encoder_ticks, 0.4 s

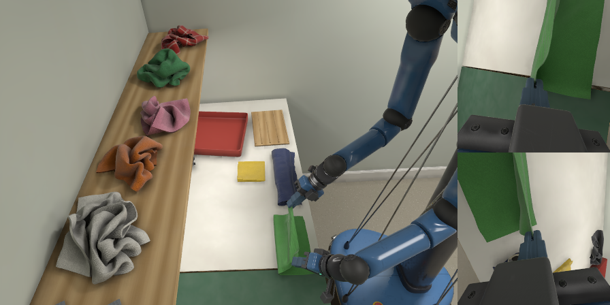R joints -34 -7 94 -20 -49 -51, 480 -14 839, 66 13 -74, 75 0 66, 2. L joints 22 -7 90 48 -64 -137, 492 224 838, 59 -48 -65, -75 0 -67, 2. Torso joints 759. Base. Camera 629 779 1855, 6 -73 -68, -100 -1 -8
1660,1965,3120,1819,1493,1471,2,2300,1969,3074,2589,1320,484,2,759,0,0,2048

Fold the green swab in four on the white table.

1606,1921,3094,1706,1569,1602,0,2336,1924,3055,2655,1362,361,5,759,0,0,2048
